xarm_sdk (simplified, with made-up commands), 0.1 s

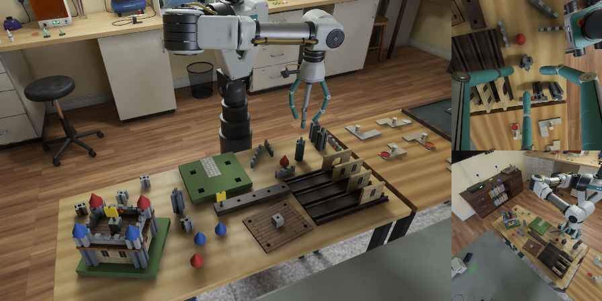R 458 -23 166, 0 0 -100, -64 77 0, 52, tips 0 -32 200, 28 16 200, -28 16 200. Base. Camera 1082 -665 720, -69 38 -61, 51 86 -4
arm.set_servo_cartesian([457.6, -22.8, 166.0, -179.8, -0.1, -140.0])
arm.set_gripper_position(250)
arm.move_thumb(0.0, -32.3, 199.5)
arm.move_index(27.7, 16.2, 199.6)
arm.move_middle(-27.7, 16.2, 199.7)
base.move(0.0, 0.0, 0.0)

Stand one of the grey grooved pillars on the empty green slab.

arm.set_servo_cartesian([457.3, -22.1, 134.3, -179.7, 0.0, -137.5])
arm.move_thumb(0.0, -33.1, 199.6)
arm.move_index(27.6, 16.6, 199.7)
arm.move_middle(-27.3, 16.3, 199.7)
